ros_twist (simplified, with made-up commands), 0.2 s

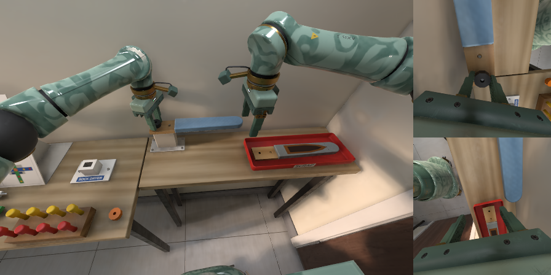R 488 -186 982, 0 0 -100, 100 -7 0, 76. L 607 108 907, -1 0 -100, -92 40 0, 33. Base. Camera 178 -12 1290, 65 -10 -75, -15 -99 0

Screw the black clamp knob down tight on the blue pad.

right_twist: {linear: {x: 0.000, y: 0.000, z: 0.000}, angular: {x: 0.00, y: 0.00, z: 0.00}}
right_gripper: {position: 0.076}
left_twist: {linear: {x: 0.002, y: 0.000, z: 0.000}, angular: {x: 0.00, y: -0.01, z: -0.07}}
left_gripper: {position: 0.043}
cmd_vel: {linear: {x: 0.000, y: 0.000}, angular: {z: 0.00}}
